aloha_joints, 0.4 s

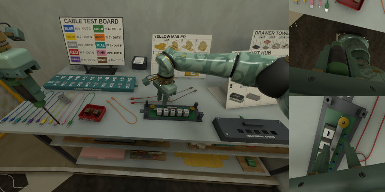R joints 107 15 -104 75 -110 96 -92, 563 -65 82, 0 -1 -100, 85 53 0, 30. L joints 146 69 -110 120 162 -128 96, 382 322 264, 0 0 -100, -2 -100 0, 29. Torso joints 276. Base. Camera 175 4 466, 74 4 -68, 5 -100 0
[2.554, 1.196, -1.915, 2.091, 2.825, -2.242, 1.678, 0.26, 1.868, 0.256, -1.809, 1.314, -1.918, 1.684, -1.611, 0.28, 0.276, 0.000, 0.000, 0.000]

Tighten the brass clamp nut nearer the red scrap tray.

[2.554, 1.196, -1.915, 2.090, 2.826, -2.242, 1.678, 0.17, 1.888, 0.153, -1.870, 1.238, -1.835, 1.623, -2.501, 0.28, 0.276, 0.000, 0.000, 0.000]
